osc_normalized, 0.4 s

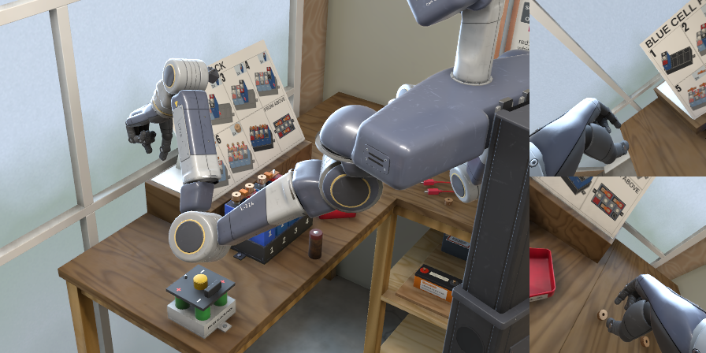R 590 -347 68, -1 1 -100, 98 20 0, 16, tips 15 25 124, 15 68 126, 6 43 75, -10 40 66, -21 40 59. L 547 333 324, 0 0 -100, -97 -26 0, 14, tips 15 -26 125, 15 -67 125, 6 -44 74, -10 -40 66, -22 -39 59. Base. Camera -666 954 1085, 68 -51 -52, -60 -80 1

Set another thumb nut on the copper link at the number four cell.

[0.001, -0.002, -0.041, -0.002, -0.008, -0.011, 0.67, 0.000, 0.000, 0.000, 0.000, 0.000, 0.000, 0.000, 0.000, 0.000, 0.000, 0.000, 0.000, 0.000, 0.000, 0.000, 0.000, 0.000, 0.000, 0.000, 0.000, 0.000, 0.71, 0.000, 0.000, 0.000, 0.000, 0.000, 0.000, 0.000, 0.000, 0.000, 0.000, 0.000, 0.000, 0.000, 0.000, 0.000, 0.000, 0.000, 0.000]
